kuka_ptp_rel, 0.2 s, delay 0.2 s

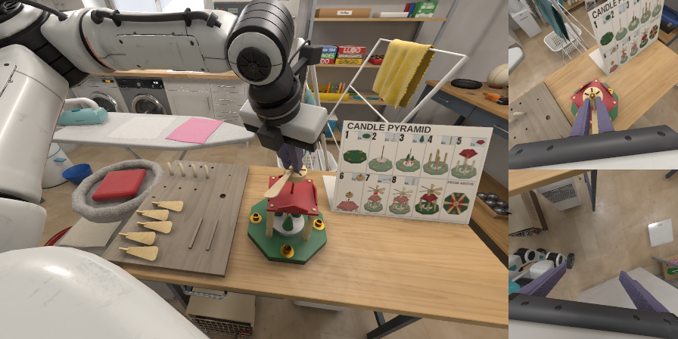R joints 50 124 -57 133 -75 75 -167, 222 -458 133, 0 0 -100, 1 -100 0, 128. L joints 123 44 -99 121 91 -79 71, 467 142 261, 46 -7 -88, -10 -99 3, 14. Torso joints 390. Base. Head 31 39. Camera 143 45 511, 66 40 -63, 52 -85 0

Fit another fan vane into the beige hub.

L: PTP_REL {A1 2.36, A2 0.78, A3 1.12, A4 0.47, A5 2.66, A6 -2.04, A7 0.46}
